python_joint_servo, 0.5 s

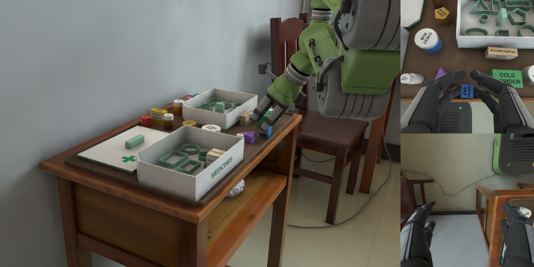R joints 53 -14 73 49 127 139 -16, 334 -538 131, 0 0 -100, 0 100 0, 126, tips 18 -74 147, 18 74 147, -18 74 147, -18 -74 147. L joints -66 -4 33 72 120 105 -60, 371 -177 43, 50 -1 -87, -2 -100 0, 6, tips 18 12 144, 18 -10 144, -18 -18 146, -18 18 146. Torso joints 688. Base. Camera 30 767 405, 45 -81 -37, -87 -49 2
right.servo_j([0.931, -0.247, 1.281, 0.860, 2.215, 2.424, -0.287])
right.gripper.move(0.126)
right.move_thumb(0.018, -0.074, 0.147)
right.move_index(0.018, 0.074, 0.147)
right.move_middle(-0.018, 0.074, 0.147)
right.move_ring(-0.018, -0.074, 0.147)
left.servo_j([-1.151, -0.075, 0.568, 1.265, 2.095, 1.839, -1.050])
left.gripper.move(0.006)
left.move_thumb(0.018, 0.012, 0.144)
left.move_index(0.018, -0.010, 0.144)
left.move_middle(-0.018, -0.018, 0.146)
left.move_ring(-0.018, 0.018, 0.146)
torso.move(0.688)
base.move(0.000, 0.000, 0.000)

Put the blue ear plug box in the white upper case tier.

right.servo_j([0.931, -0.245, 1.279, 0.859, 2.216, 2.423, -0.286])
left.servo_j([-1.088, 0.090, 0.613, 1.150, 2.071, 1.921, -1.187])
left.gripper.move(0.016)
left.move_thumb(0.018, 0.016, 0.147)
left.move_index(0.018, -0.016, 0.146)
left.move_middle(-0.018, -0.016, 0.147)
left.move_ring(-0.018, 0.016, 0.147)
